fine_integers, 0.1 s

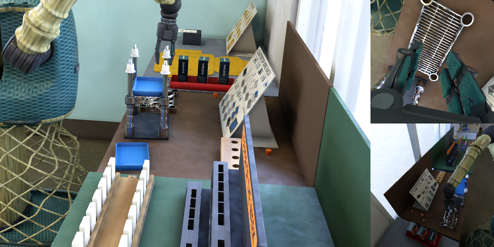R 551 67 189, -8 -2 -100, 98 19 -9, 40. Base. Camera 747 -2013 753, -4 93 -38, 100 6 5
55102,6653,18916,-19689,-23806,1079,3978,0,0,0

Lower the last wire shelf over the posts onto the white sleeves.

57902,9269,16042,-20984,-22543,931,3979,7,1,4
